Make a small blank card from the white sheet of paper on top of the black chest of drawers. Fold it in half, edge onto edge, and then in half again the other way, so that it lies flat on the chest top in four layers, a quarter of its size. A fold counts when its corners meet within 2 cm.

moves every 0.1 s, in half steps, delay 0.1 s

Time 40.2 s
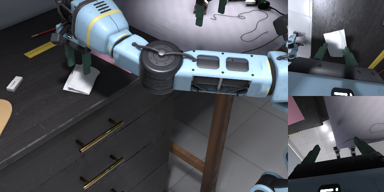C538 R554655549500600500567500574110e616620590 L455672500500600500413500549048e511633449

L495526516500442500500e502506517
L498514509500468500500
L499504504
hold
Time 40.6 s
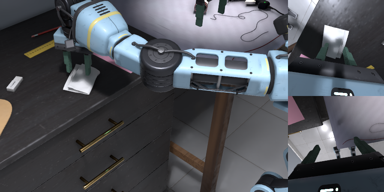C538 R554655549501600500567500574110e616620590 L454676502500600500403500523048e511634452

L500500500
L500504500
L498518499
L496532499
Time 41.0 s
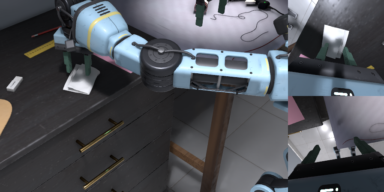C538 R554655549500600500567500574110e616620590 L454677502500600500403500524048e511634452

L496534499
L498526499
L500518500
L500512500
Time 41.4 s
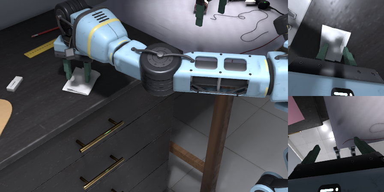C538 R554655549500600500567500574110e616620590 L453683502500600500403500524048e511637451

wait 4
L500502500
L500504500
hold
hold
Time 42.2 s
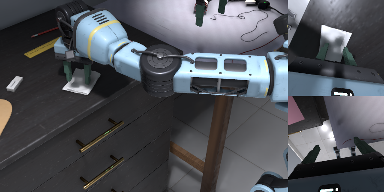C538 R554655549500600500567500574110e616620590 L453684502500600500403500524048e511637451

hold
L500504500501500498500
L500506500500500497500
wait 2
L500508500
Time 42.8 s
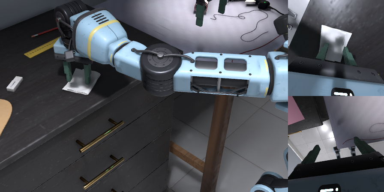C538 R554655549500600500567500574110e616620590 L453684502501600500403501524048e511637452

hold
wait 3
L497506500
L493506502501500498496
L489508501
